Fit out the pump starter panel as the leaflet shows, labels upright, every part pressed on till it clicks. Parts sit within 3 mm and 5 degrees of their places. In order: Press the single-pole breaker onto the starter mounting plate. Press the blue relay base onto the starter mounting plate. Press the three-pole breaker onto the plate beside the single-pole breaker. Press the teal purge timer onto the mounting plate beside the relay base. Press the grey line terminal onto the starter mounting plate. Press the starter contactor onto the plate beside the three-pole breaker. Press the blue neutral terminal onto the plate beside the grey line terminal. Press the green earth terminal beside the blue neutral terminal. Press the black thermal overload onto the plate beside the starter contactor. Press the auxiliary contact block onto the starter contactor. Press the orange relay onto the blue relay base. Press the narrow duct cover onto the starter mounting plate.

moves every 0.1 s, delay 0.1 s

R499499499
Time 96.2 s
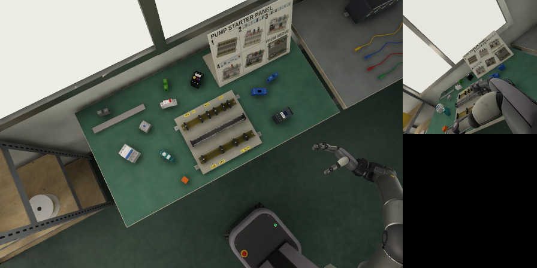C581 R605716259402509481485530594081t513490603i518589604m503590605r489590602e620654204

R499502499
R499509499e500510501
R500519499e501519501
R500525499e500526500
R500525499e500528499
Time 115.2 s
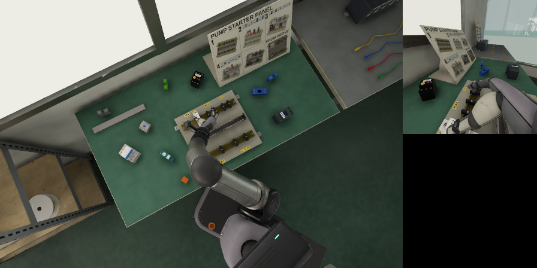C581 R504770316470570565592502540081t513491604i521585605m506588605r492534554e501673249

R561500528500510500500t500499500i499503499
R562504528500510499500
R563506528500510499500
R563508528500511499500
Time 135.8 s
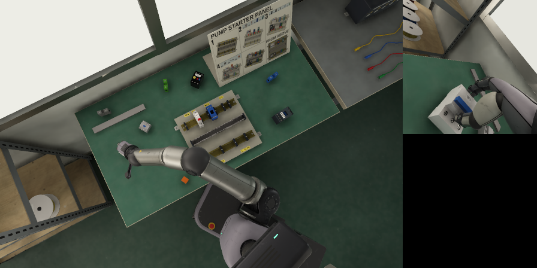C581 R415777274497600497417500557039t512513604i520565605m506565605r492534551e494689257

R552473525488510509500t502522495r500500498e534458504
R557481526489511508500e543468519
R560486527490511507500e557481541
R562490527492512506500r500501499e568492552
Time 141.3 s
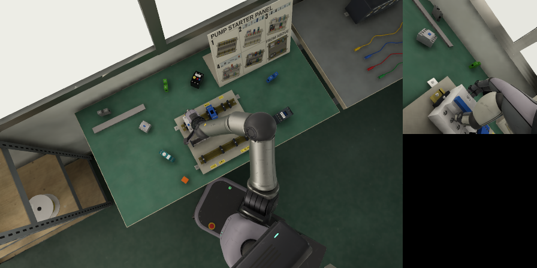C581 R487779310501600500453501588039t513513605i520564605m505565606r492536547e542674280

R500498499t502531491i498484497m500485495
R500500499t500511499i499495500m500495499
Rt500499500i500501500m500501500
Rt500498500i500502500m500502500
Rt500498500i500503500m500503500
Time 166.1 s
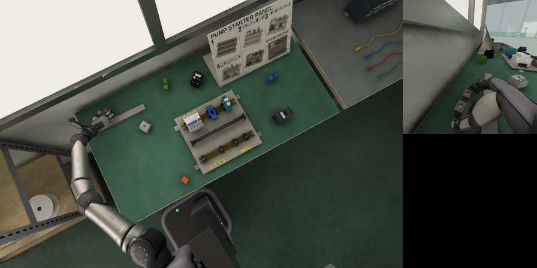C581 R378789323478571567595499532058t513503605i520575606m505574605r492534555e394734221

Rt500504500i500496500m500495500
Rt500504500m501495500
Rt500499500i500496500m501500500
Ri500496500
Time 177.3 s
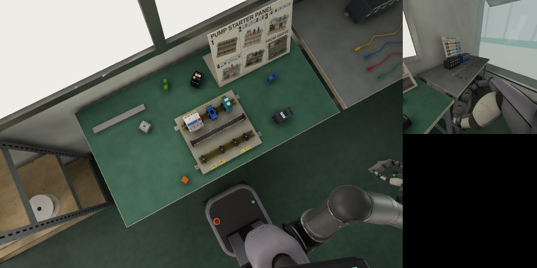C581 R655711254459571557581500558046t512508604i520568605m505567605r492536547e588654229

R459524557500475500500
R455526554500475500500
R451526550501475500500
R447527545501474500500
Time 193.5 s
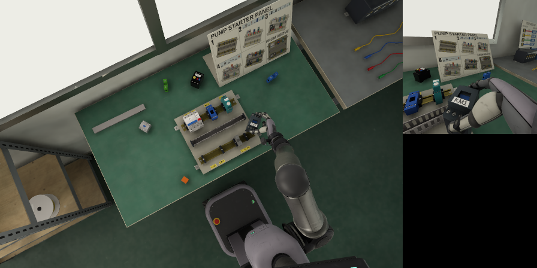C581 R556766302434571525535500593072t513498605i520583606m505583606r492536548e561671241

R448491471500474501500e503490490
R448492469500474500500e498494489
R448493468500474500500e500494492
R448494466500474500500e507493496
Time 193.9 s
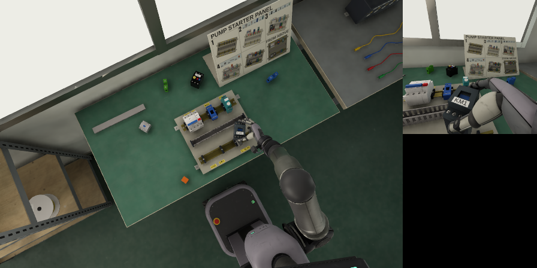C581 R540764293430571506508500600072t513498605i520583606m505583606r492536547e562667238

R449495465500475500500e507495498
R450496463500475501500e503498498
R450498462500474501500e496501497
R453503462500476500500e491505499
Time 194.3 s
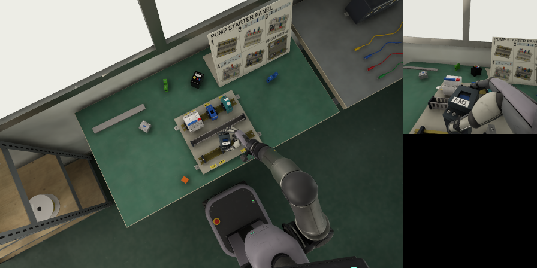C581 R523763282431571486480500598072t513498605i520583606m505583606r492536547e563665236

R457509465500478500500e491509505
R469517473500484500500e494515514
R482525484e495521521
R493526493
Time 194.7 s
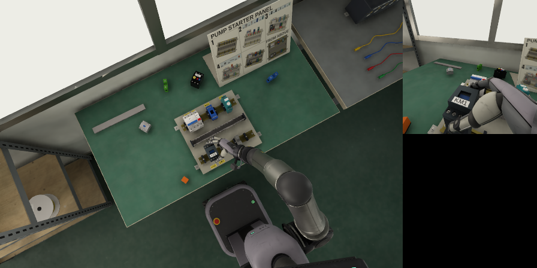C581 R509765270436571470457500590072t513498605i520583606m505582606r492536547e560668237

R498523497
R500515499
R500510499i498489502r500501499
R500505499
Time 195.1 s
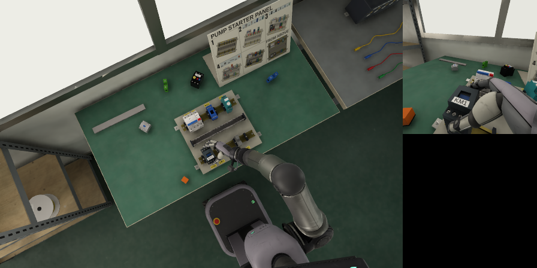C581 R508773269437571467454500589072t513498605i520583606m505582606r492536547e559674243

R500502499
hold
hold
R500499499
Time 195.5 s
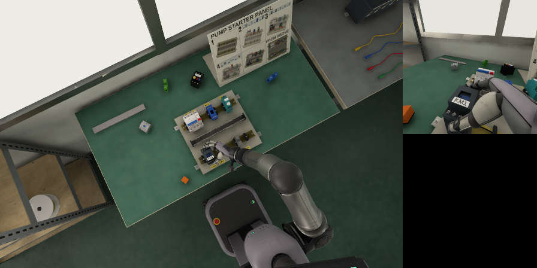C581 R508775269437571467454500589072t513498605i519583606m505582606r492537547e558675244

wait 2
R501500498499500502500
R502503498499501504500t501519502
R502508498
R501513499499501502500
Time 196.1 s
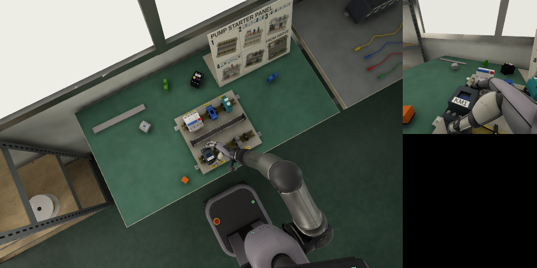C581 R508775268435569467454500589072t512497605i519583606m505582606r492537547e558676244

R500514499
R500513499
hold
R500504498
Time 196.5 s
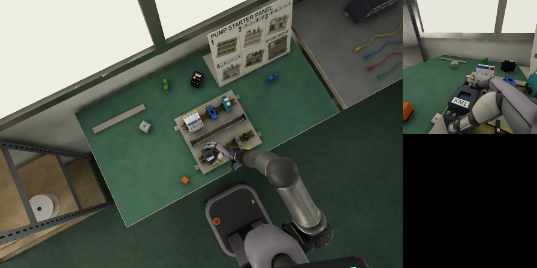C581 R508780268435568467455500589073t512497605i519583606m505582606r492537547e557680247

R500501499t501520501i500490501
hold
hold
hold
R500501499t500524501i499488502m501486499
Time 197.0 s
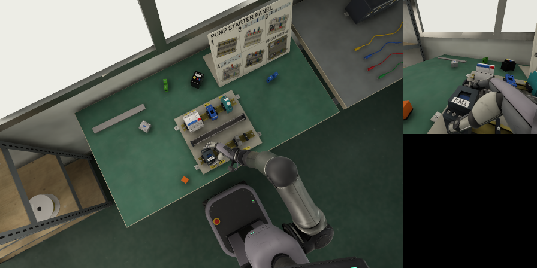C581 R508781268435568467455500589072t513498605i520582606m505582606r492537547e557681248

R499503499t501536498i499482502m500480498
R499506498t501538498i499481502m500479498
R498508498t501539496i499480501m500478498
R498511498t500539496
R497513498500500500500
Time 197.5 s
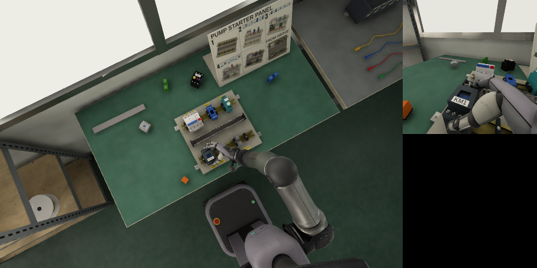C581 R508781268434568467455499589070t515499605i521582606m506582606r492537547e557682248

R497513497
R496513497t499540496m498480498
R496513497
R496512497
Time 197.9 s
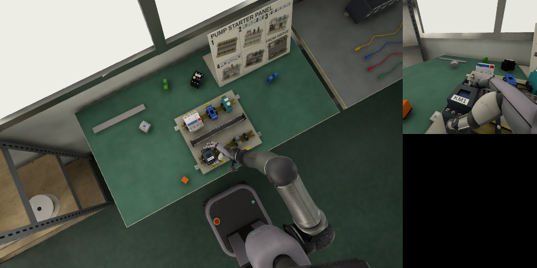C581 R508782268433567468455498589070t517499605i522582606m507582606r492537547e557683249

R497506498
R498501498
R499496498
R499494499
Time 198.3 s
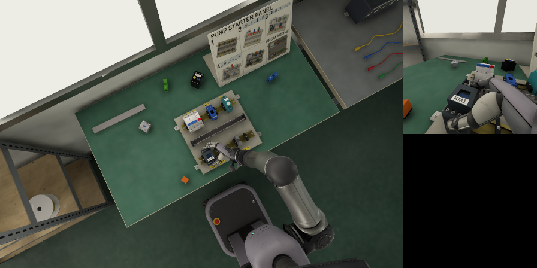C581 R508782268434568467455499589070t516499605i521582606m506582606r492537547e557683249

R500494499e499495495
Rt502540496
hold
hold
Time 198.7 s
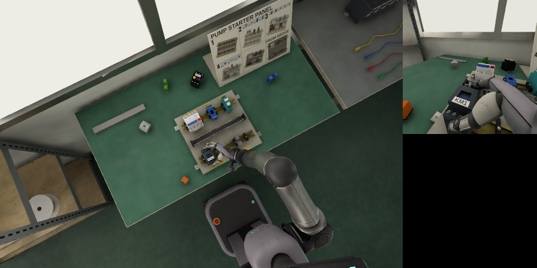C581 R508781268435568467455500589070t513499605i519582606m504582606r492537547e557681248

hold
R500499499t502520501i500490502m500490500
R500501499t501500500i501500500m501500500
Rt500499500i500501500m500501500
Rt500498500i500502500m500503500
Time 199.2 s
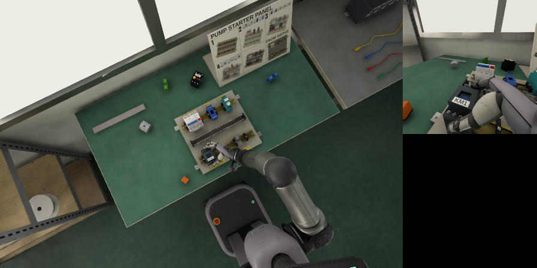C581 R508781268434568467455500589074t513497605i519583606m504583606r492537547e556682248

Rt500498500i500503499m500504500
R500498499t500495499i500503499m500505500r500499502
R500488499t499495499i500503499r500499504
R501476500t499495499i500504499m501502500r500499504
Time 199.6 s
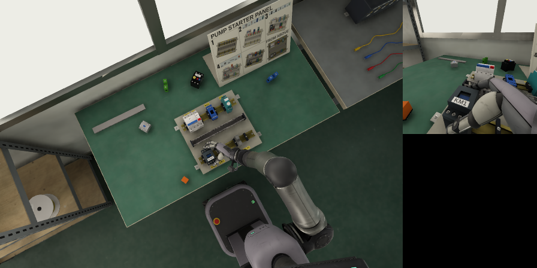C581 R508781268434568467455500589081t513492604i519586605m504588606r492536548e556682248

R507468506500504500500r500499505
R515467515500508500500t500499500r500499504
R527476530500513499500i501501500r500499504
R537487542500518499500e519490503
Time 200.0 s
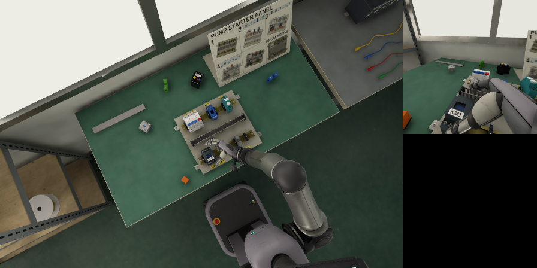C581 R511772271433568470460500591081t512489603i519589604m505589606r492534553e560675245

R544496551500522499500e517498509
R547501554500524500500e516503512
R548502555500524499500e516505513
R548503555500524499500
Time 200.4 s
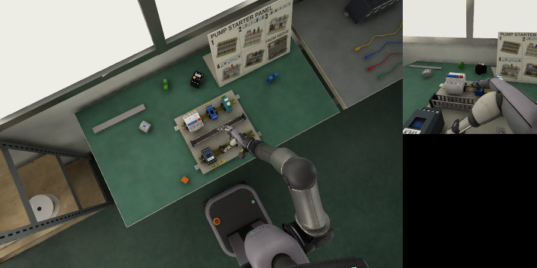C581 R524770288428568486481500598081t513489603i520589604m505589606r492534555e567672247

R548502555501524499500
R547503555501525499500
R547503555501525499500
R547503554500525499500e509512512
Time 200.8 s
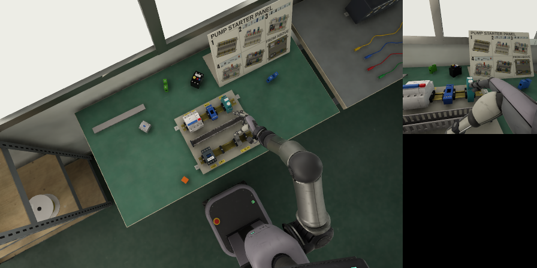C581 R539771306428569506508500600081t513489603i520589604m505589606r492534555e572674251

R547503555500524499500e507513512
R547503555500524499500
R547504555500524499500
R547504554500525499500
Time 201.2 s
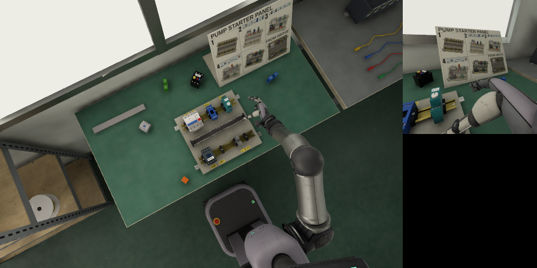C581 R554772324432569524533500594081t513489603i520589604m505589606r492534555e575678255

R546505554500525499500
R545505555500525499500
R545506554500524499500
R544507553500524499500
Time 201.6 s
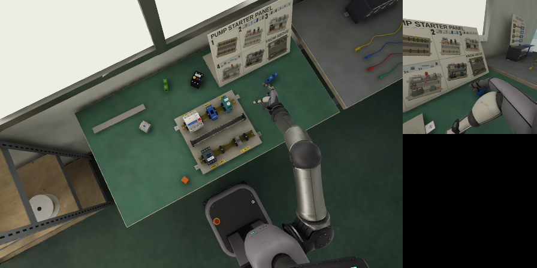C581 R570774343441570541557500582081t513489603i520589604m505589606r492534555e577685260

R541507550500522499500
R537508545500520500500
R531509538501517500500
R524509531501514500500
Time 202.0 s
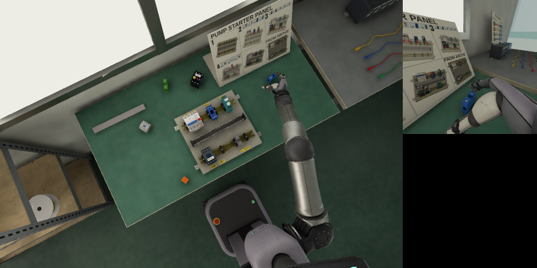C581 R583777359453571553575501566081t513489603i520589604m505589606r492534555e577696265

R516509522501510499500
R509508514500507499500
R505506507
R503504503
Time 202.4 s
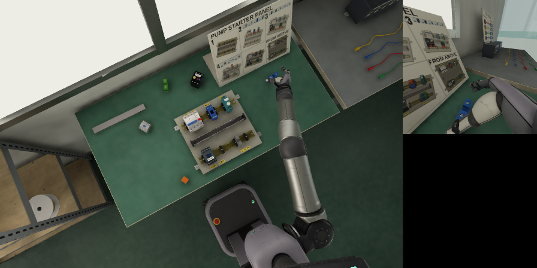C581 R589780367459571558582500557081t513489603i520589604m505589606r492534555e576707267

hold
hold
hold
hold
R500508499t500506501i500493501m500497499
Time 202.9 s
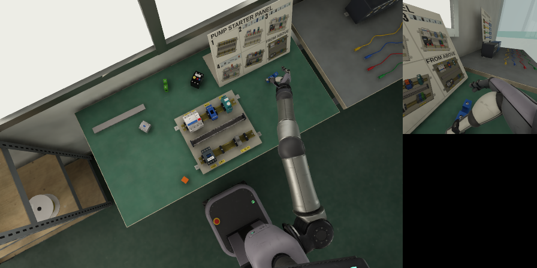C581 R590781367460571558582500557081t513489603i520589604m505589606r492534555e576710267

R501517499t500507501m500496499
R501522499t500506501m500496499
R501520499501499500500m500496500
R501513498
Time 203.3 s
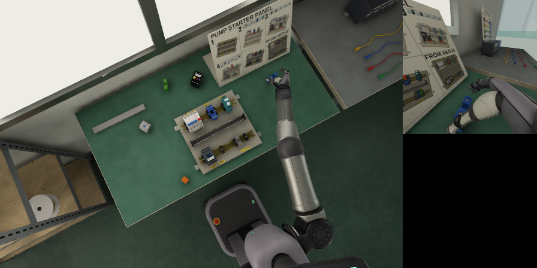C581 R590786368460571558582500557076t513495604i520582605m505585605r492534555e577714267

R500507498
Rt500499500i500498500m500497500
Rt500508501i499494501m500494500r500500498
Rt500500499i500501500m500501500r500500501
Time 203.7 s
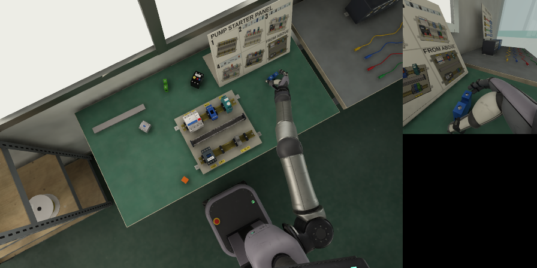C581 R590789367460571558582499557073t513496605i520582605m505582605r492534555e577717268

Rt500499499i500502500r500500501
Rt500498499i500497500m500495500
Rt500504500i500496500m500495500
Ri500496500m500495500
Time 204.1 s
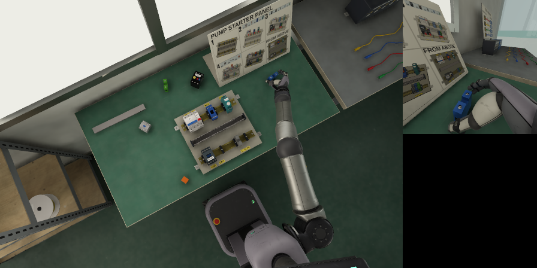C581 R590789367460570558582499557070t513498605i520580606m505580605r492534556e577717268

Rt500504500i500497500m500495500
Rt500504500i500496500m500495500
Rm500495500
Rt500504500i500497500m500495500
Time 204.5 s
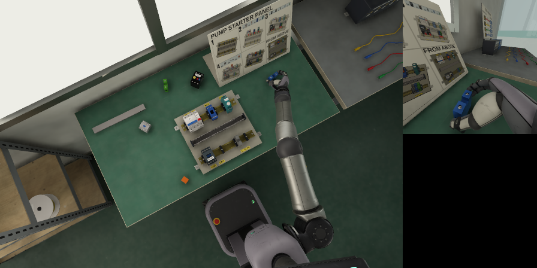C581 R590789367460570558582499557058t513503605i520575606m505573605r492534556e577717268

Ri500496500m500495500
Rt500504500m500495500
Rt500499500i500496500m500501500
Ri500496500m500501500
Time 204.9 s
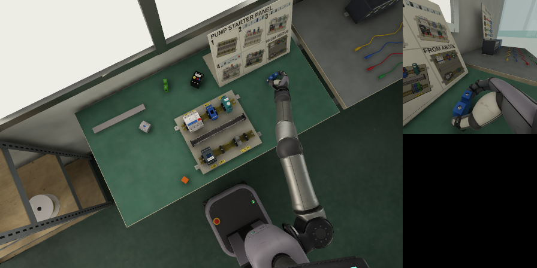C581 R590789367460570558582499557050t513506605i520570606m505568605r492534556e577717268

Ri500496500
Ri500500499
Rt500509499i500497499m500496499r500500499
Rt501518498i499493499m500492498r500500497
Rt501522497i499489499m500490498
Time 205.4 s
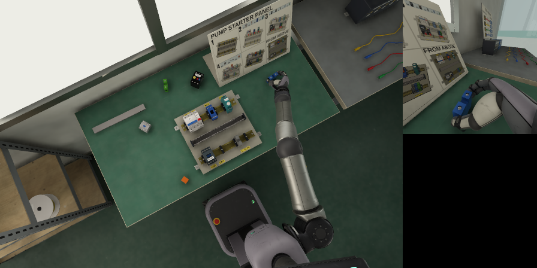C581 R590789367460571558582500557048t513507604i520568605m505568605r492534555e577717268

R500497498t501520498m500490498r500500498
R499489496500499500500t501522497i499486498m500487497r500500498
R496479492500496500500m500488498r500500498
R491473480500490500500r500500498e511454498
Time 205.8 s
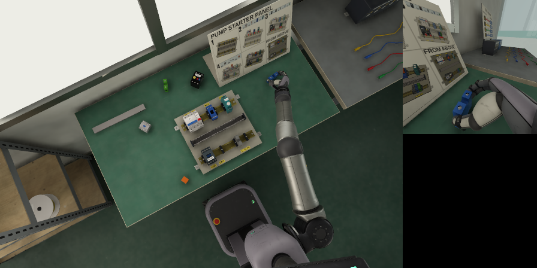C581 R590788367459571558582500558046t513508604i520567605m505567605r492534552e577716268

R484471466500482500500e519441494
R476473454500475500500i499488498r500500498e527438491
R470476446500470500500e533442488
R467480441499468501500e536450486
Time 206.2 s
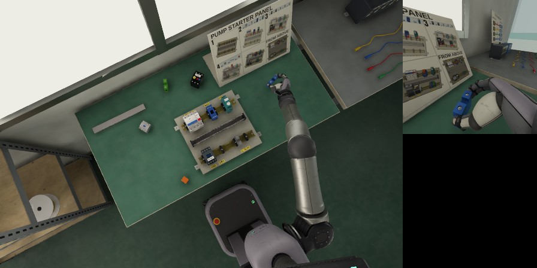C581 R586780357450571550570499571046t513507604i520566605m506567605r492534550e581700266

R465483439499467501500r500501498
R465485438500466501500
R465487438500466501500
R466489438500465501500
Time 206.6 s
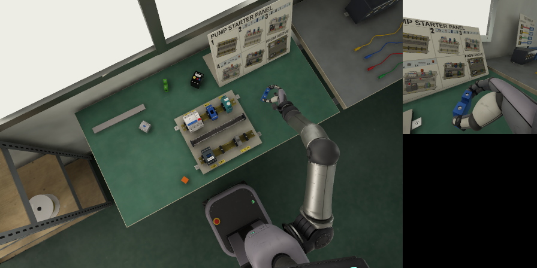C581 R575775338436571530541499591046t513507604i520566605m506567605r492535548e591686262

R466491439500465501500t502523497r500501499
R467493439500465500500e519486490
R467495439500466500500
R467498440499467500500
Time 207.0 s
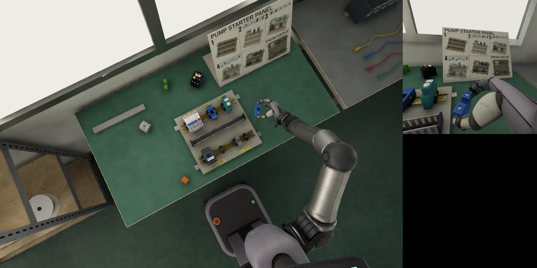C581 R564772318429571505505499600046t513507604i520566605m506567605r492536547e600679258

R468501441499468500500
R471504446499470500500
R474507452500473500500
R478511461500478500500
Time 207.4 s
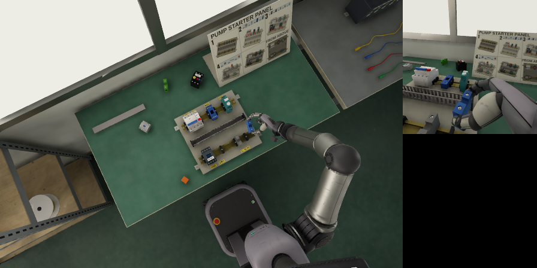C581 R554772300432571481472499596046t513507604i520566605m506567605r492536547e600677256

R483514470500483500500
R489514481
R494512489
R498509495500498500500
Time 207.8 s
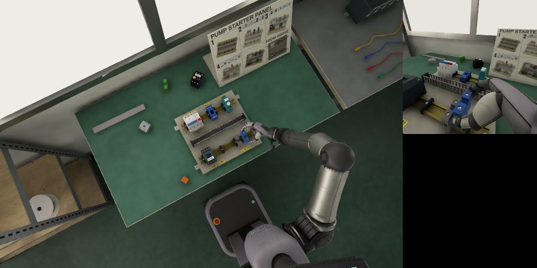C581 R549777291436571469455499589046t513507604i520566605m506567605r492536547e598679258

R499506498
hold
R499501499
hold
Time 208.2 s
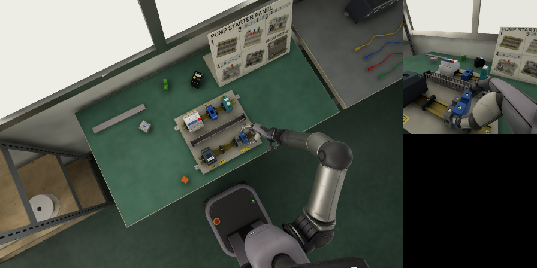C581 R549779290437571468454499589046t513507604i520566605m506567605r492536547e598681259

hold
R500500499
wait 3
R496501498
R493502497
R492503497
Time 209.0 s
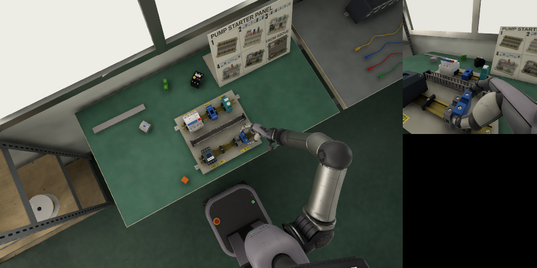C581 R549779290437571468454499589046t513507604i520566605m506567605r492536547e598681259

R493504498
R496508498
R498513499
R499515499
